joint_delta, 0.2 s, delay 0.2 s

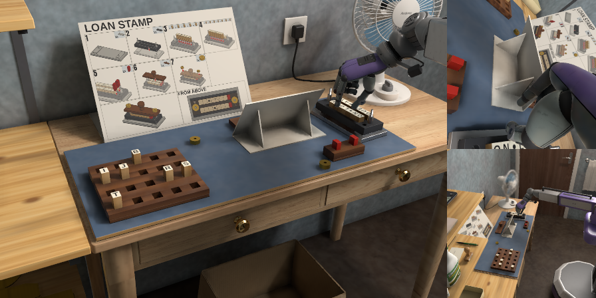R joints 18 82 168 44 -72 -97, 734 -90 99, 21 2 -98, 41 90 11, 11, tips 15 27 122, 16 69 123, 6 36 87, -9 32 78, -18 32 71. Torso joints 635. Base. Camera -113 588 566, 80 -33 -50, -38 -93 1

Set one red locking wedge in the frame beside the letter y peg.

R472494444457616687501t500500500i500501500m500499499r500500499l500499499 B500500500
